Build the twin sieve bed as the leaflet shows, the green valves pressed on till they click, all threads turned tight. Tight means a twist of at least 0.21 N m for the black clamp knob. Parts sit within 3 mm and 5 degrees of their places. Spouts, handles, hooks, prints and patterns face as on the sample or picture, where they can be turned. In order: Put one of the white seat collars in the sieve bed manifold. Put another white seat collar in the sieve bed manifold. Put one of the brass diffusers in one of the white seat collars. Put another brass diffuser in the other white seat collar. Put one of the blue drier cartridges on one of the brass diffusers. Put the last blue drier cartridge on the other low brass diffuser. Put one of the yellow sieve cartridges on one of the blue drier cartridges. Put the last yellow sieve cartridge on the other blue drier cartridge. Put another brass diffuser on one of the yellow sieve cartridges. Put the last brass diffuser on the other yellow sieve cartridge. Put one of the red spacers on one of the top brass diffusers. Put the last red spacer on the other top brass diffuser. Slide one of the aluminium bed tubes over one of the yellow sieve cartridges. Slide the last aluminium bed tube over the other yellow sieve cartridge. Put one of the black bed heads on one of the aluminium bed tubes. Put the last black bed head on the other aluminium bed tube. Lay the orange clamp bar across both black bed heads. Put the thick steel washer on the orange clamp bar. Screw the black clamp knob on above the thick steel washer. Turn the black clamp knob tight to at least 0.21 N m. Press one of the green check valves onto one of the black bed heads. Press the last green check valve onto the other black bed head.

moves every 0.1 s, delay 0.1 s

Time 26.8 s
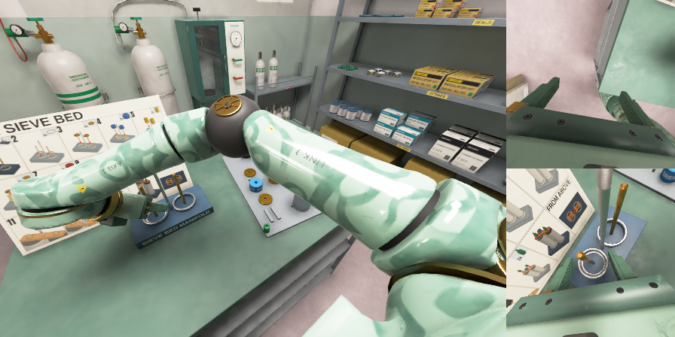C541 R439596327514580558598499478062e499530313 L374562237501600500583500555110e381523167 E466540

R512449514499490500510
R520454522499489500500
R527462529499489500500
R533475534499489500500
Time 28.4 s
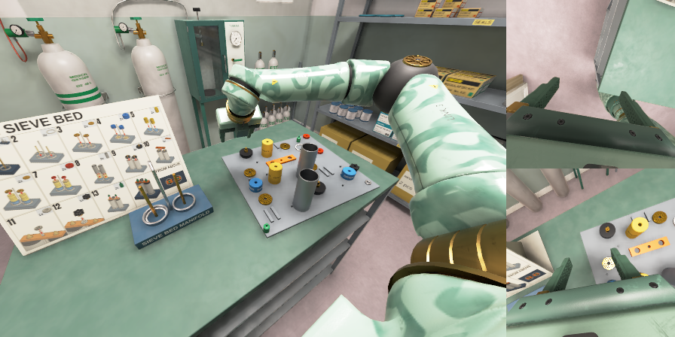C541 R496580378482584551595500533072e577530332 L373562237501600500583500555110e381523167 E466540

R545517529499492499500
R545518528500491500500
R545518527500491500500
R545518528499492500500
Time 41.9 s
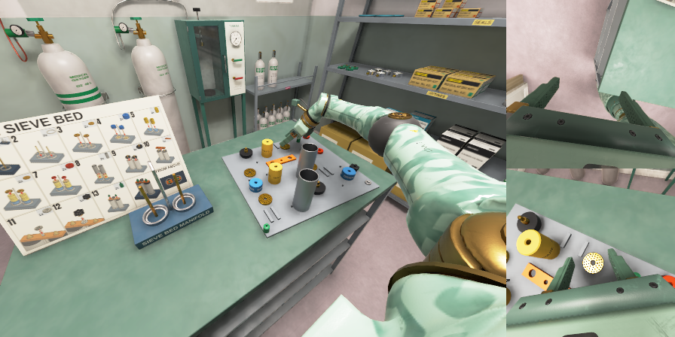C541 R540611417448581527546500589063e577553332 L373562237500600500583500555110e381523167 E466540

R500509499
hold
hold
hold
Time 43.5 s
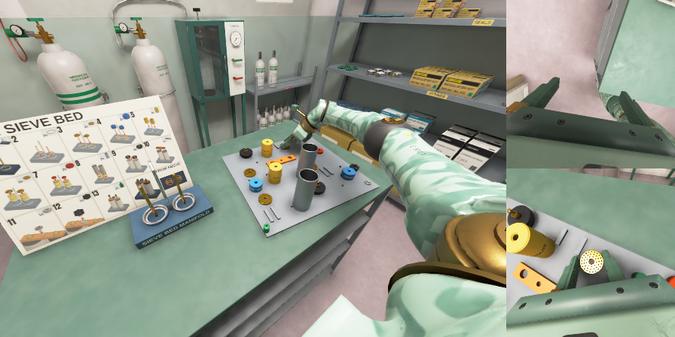C541 R539613418448581528547500588043e577554332 L373562237500600500583500555110e381523167 E466540

R500468499500506500500
R499455498500508500500
R496447495500509500500e521471494
R493446490500510500500
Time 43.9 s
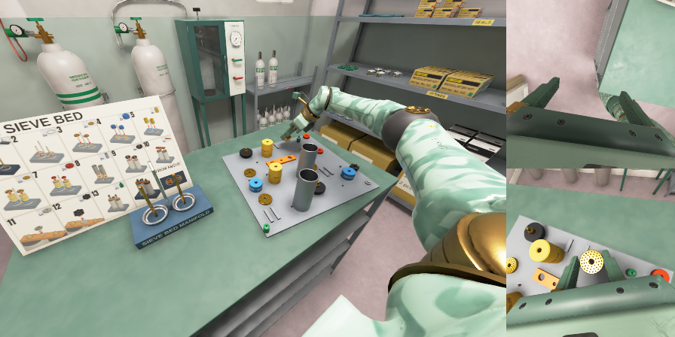C541 R539596417451581533556500583043e585545330 L373562237500600500583500555110e381523167 E466540

R488449483500512500500
R482453477499513500500
R476460471499513500500
R472468466499513500500
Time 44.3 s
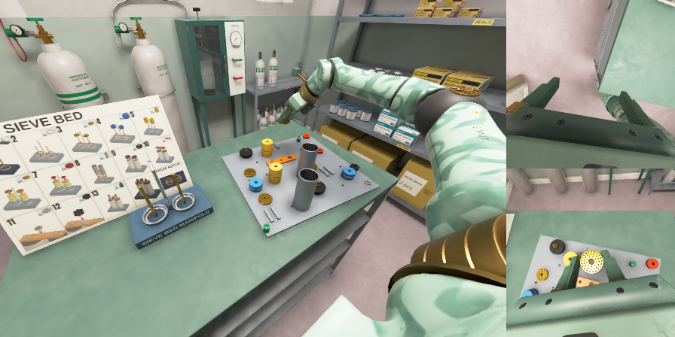C541 R530575407459581542572499570043e593536325 L373562237500600499583500555110e381523167 E466540

R469476462500512501500
R468482460500512501500
R467488458499511500500
R466491457499511500500
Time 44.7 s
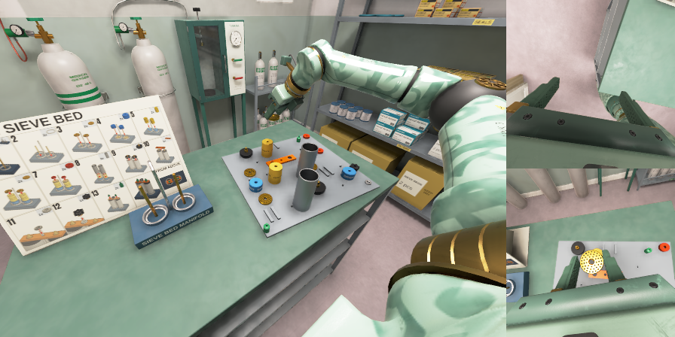C541 R518569392466581548581500558043e595532324 L373562237500600499583500555110e381523167 E466540

R465492457499511500500e485485505
R466492457499511500500
R466491457499511500500
R466492457499511500500
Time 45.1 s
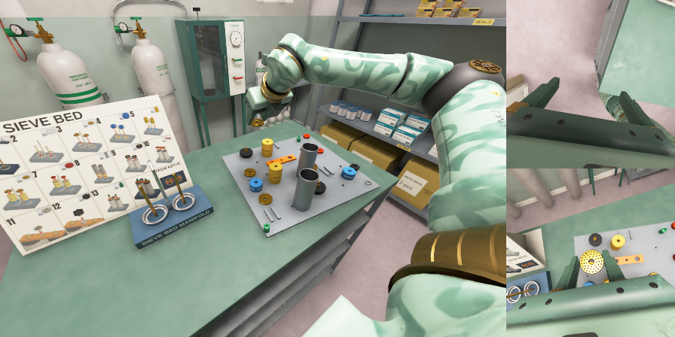C541 R503565375474581553590500545043e587526327 L374562237500600499583500555110e381523167 E466540

R466492457500510500500
R467492457500510500500
R467492457500511500500
R466492457499511500500
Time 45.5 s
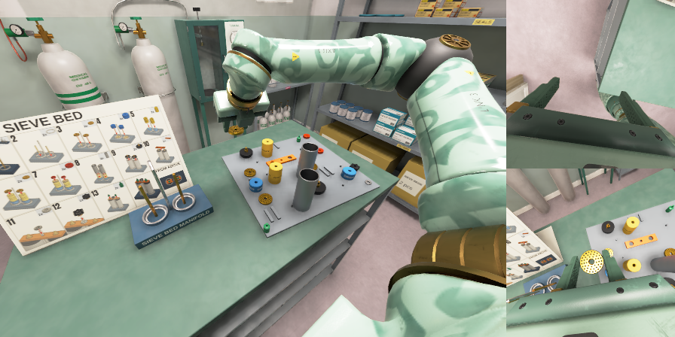C541 R489562357483581556595499530043e570518330 L374562237500600499583500555110e381523167 E466540

R466491457499511500500
R467491457500511500500
R467492457500510500500e445477487
R466493457500510500500
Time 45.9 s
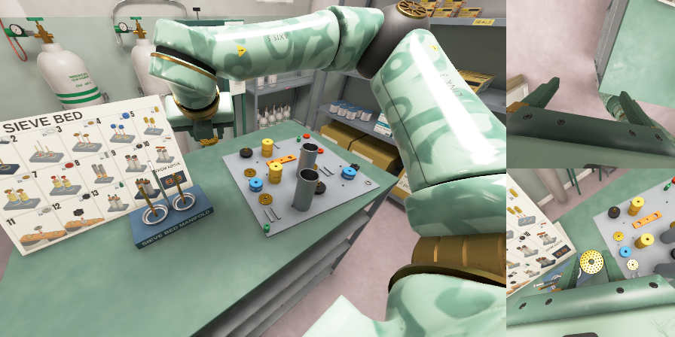C541 R474558340492581558599499514043e548508328 L374562237500600499583500555110e381523167 E466540

R464495458500511500500
R462498461500512500500
R460503466500513500500
R459510473500514500500
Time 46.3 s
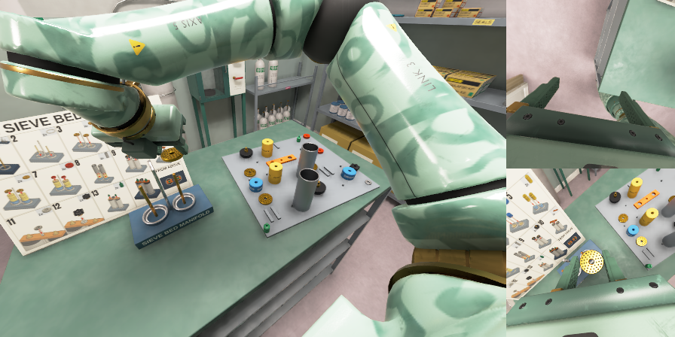C541 R458558324503581559600499497043e523504318 L374562237500600499583500555110e381523167 E466540

R461520488500513501500
R465527503500511501500
R471531513501510501500
R476530515501508500500
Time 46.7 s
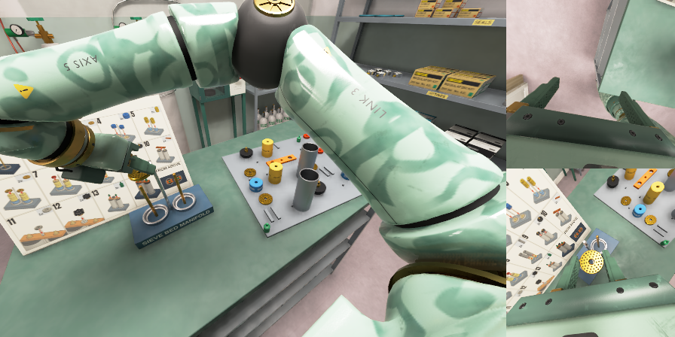C541 R443568323514580558598499478043e504512310 L374562237500600499583500555110e381523167 E466540

R484523512501505500500
R491515508500502501500
R497507504500501501500
hold
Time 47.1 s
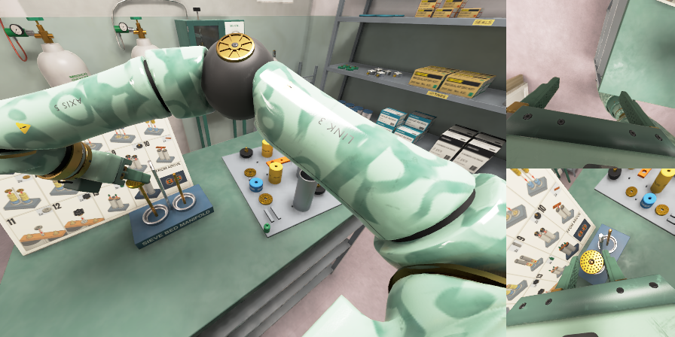C541 R438575327517580557596499473043e499518308 L374562237500600500583500555110e381523167 E466540

hold
hold
R501503500
R501507499
R500510499
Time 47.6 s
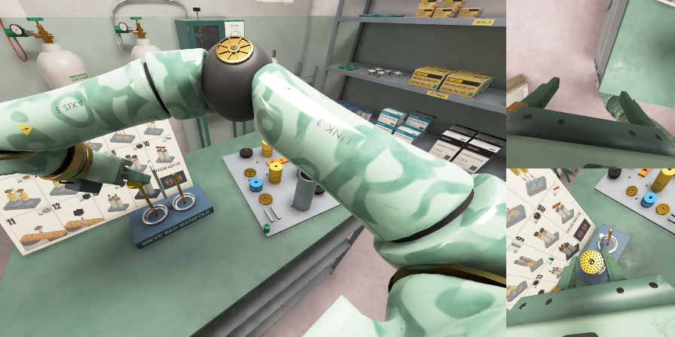C541 R438576327517580557596499473043e499519308 L374562237500600500583500555110e381523167 E466540

R500510500
R500513500
R501518500
R501526499
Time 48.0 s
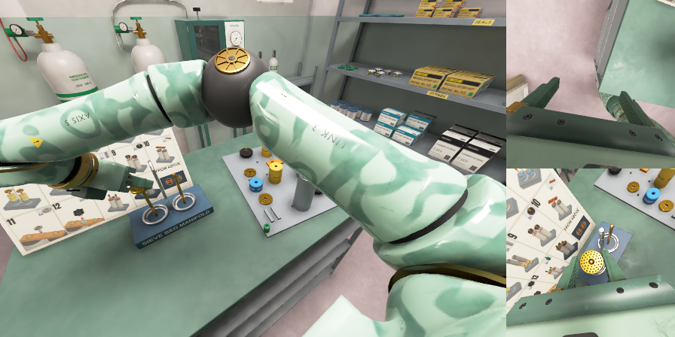C541 R438581327517580558596499473043e498523309 L374562237500600500583500555110e381523167 E466540

R500531499
R500534499
R501534499
R501530499
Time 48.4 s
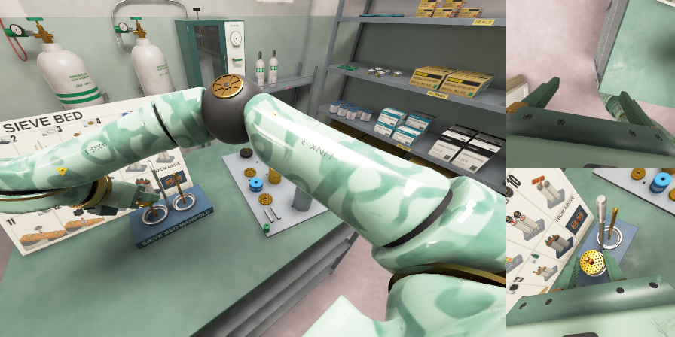C541 R439595327517580557596499473043e497532310 L374562237500600500583500555110e381523167 E466540

R500525500
R500517500
R501510500
R501504499
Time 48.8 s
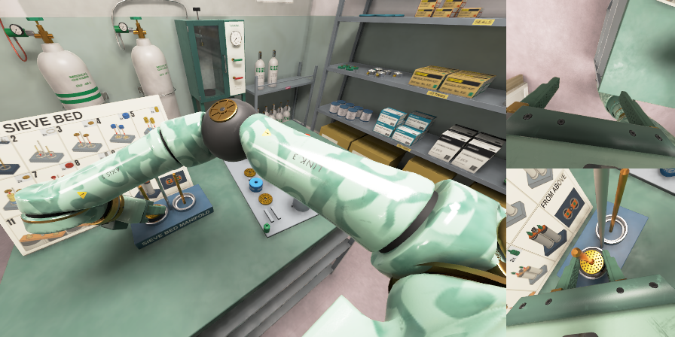C541 R438604327517580557596499473043e496537310 L374562237500600500583500555110e381523167 E466540

hold
hold
hold
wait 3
R501499499500500500511
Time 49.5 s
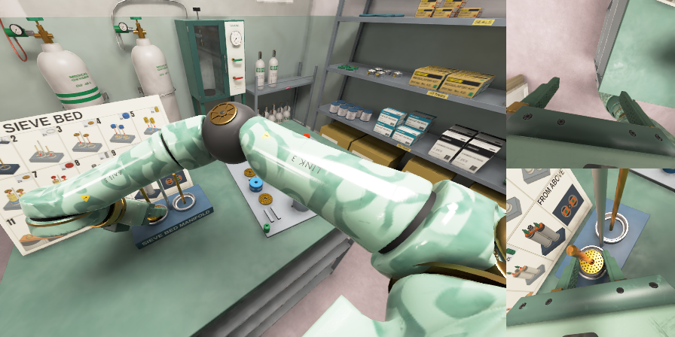C541 R439605326517580557596499473043e496537310 L374562237500600500583500555110e381523167 E466540

hold
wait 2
R500498500
R500494498
R499489493
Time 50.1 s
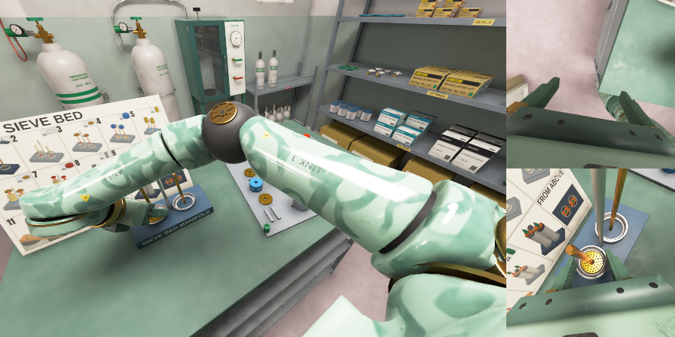C541 R439605326517580557596499473054e496536310 L374562237500600500583500555110e381523167 E466540

R497485485500499500500
R505482479500498500510
R518480478499497500500e513483510
R533481485498497500500
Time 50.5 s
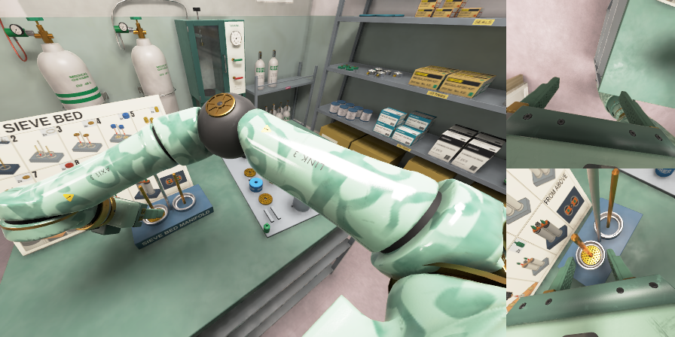C541 R440598320515580558597499475064e497531311 L374562237501600500583500555110e381523167 E466540

R544485495498496500500
R549492507498496500500
R549498519498495500500
R545502529498495500500
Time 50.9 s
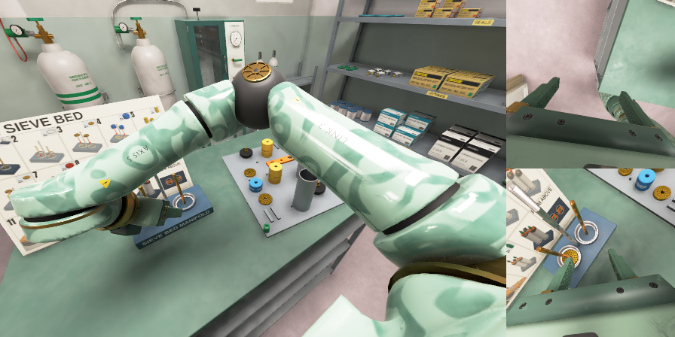C541 R457593319511582556598500482064e513525323 L374562237501600500583500555110e381523167 E466540

R541505536498495499500
R537507539498496499500
R533508541499496500500
R531509543499496500500
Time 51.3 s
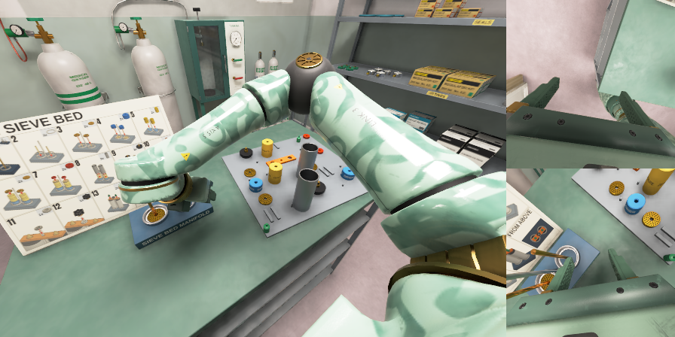C541 R473596333507584555599499489064e534526332 L374562237501600500583500555110e381523167 E466540

R530509543499496500500
R530510543498496500500
R529510543499495500500
R529510544499495500500
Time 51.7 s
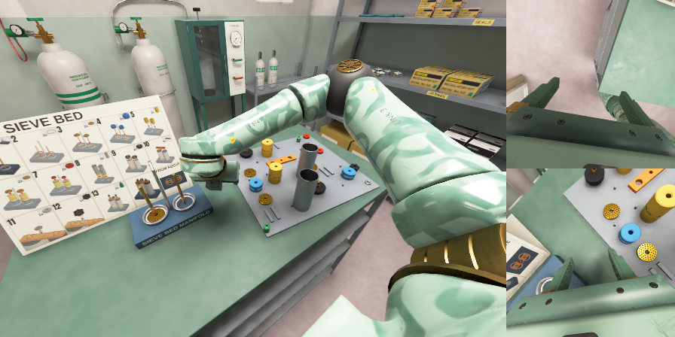C541 R486600351503585553600499495064e553531335 L373562237501600500583500555110e381523167 E466540

R529509544499496500500
R527508540499496500500
R524507536499496500500
R519506528
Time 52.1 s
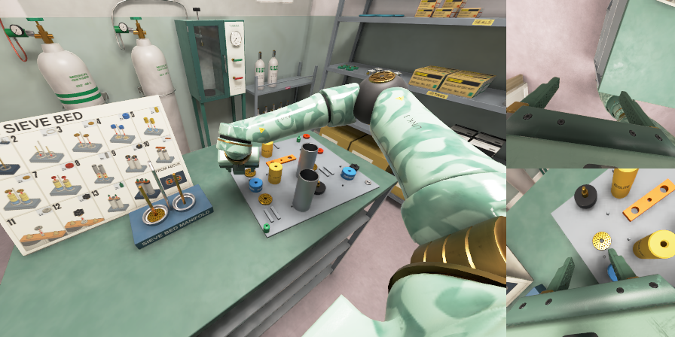C541 R498604368500586551600499502064e567535335 L373562237501600500583500555110e381523167 E466540

R513504519500498500500
R507501510
hold
hold
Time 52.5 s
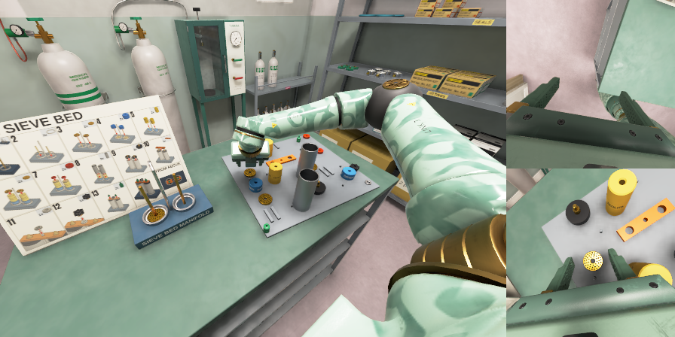C541 R503606375499586551600499505064e571536334 L373562237500600500583500555110e381523167 E466540

hold
hold
R500504500
R500509500
R500515499
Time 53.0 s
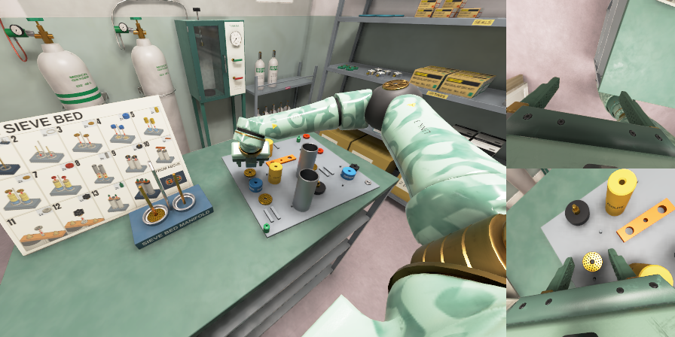C541 R503608375499586551600499504064e571537334 L373562237500600500583500555110e381523167 E466540

R500517499
R500514499
R500509500
R500504500
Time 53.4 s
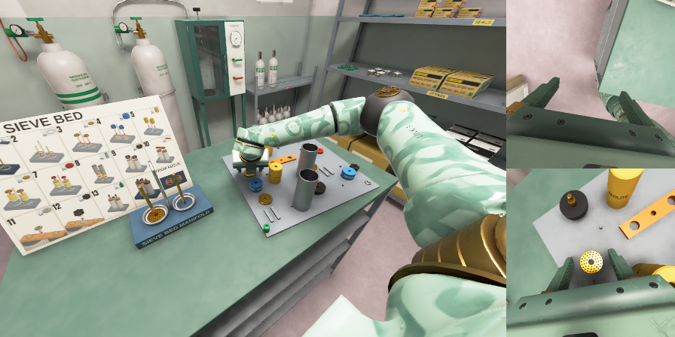C541 R503613375499586551600499504064e570540335 L374562237500600500583500555110e381523167 E466540

hold
hold
R501499499500500500460
R501499499500500500460
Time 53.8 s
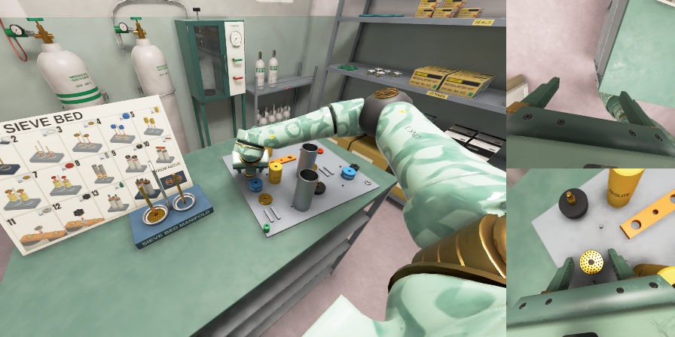C541 R503614375499586551600499504056e570541335 L373562237500600500583500555110e381523167 E466540

R500500500500500500460
R500500500500500500490
R500500500500500500490
R500500500500500500490
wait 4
R500493500500498500500
R499484499500494500500
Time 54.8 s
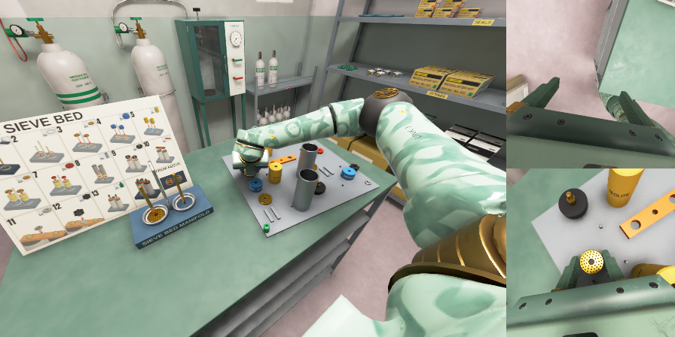C541 R503614375499586551600499505043e570540335 L373562237500600500583500555110e381523167 E466540

R497470498500489501500e513483496
R495461497500485501500
R489461494500482500500
R484467490500481500500
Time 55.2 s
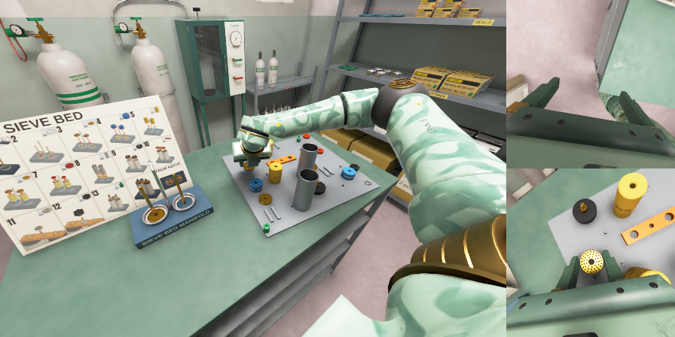C541 R501601375489586550598500522043e575534333 L373562237500600500583500555110e381523167 E466540

R478474485500480500500
R474480482500480500500
R472483481500480500500
R473484480499481500500
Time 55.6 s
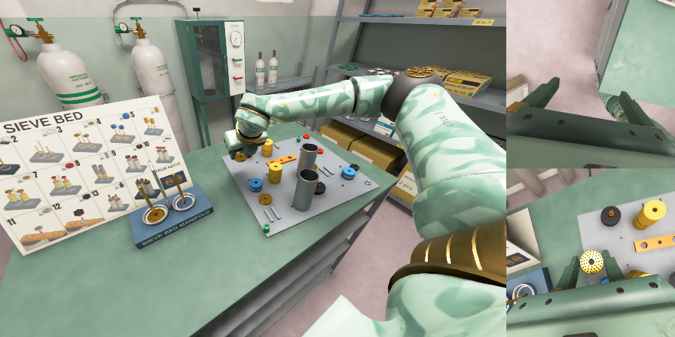C541 R491591368476586545587499549043e574530333 L373562237500600500583500555110e381523167 E466540

R473484480499481500500
R473485479500480500500
R474485478500480501500
R474486477500480501500e488494501
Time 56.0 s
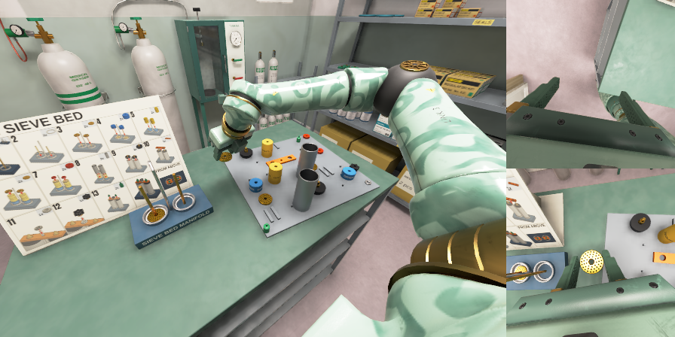C541 R479585360464587535570500571043e570528333 L373562237500600500583500555110e381523167 E466540

R474487477500481501500e486494501
R474488476500480500500e485494501
R475489476500480500500e485496501
R475489475500481500500e483496501
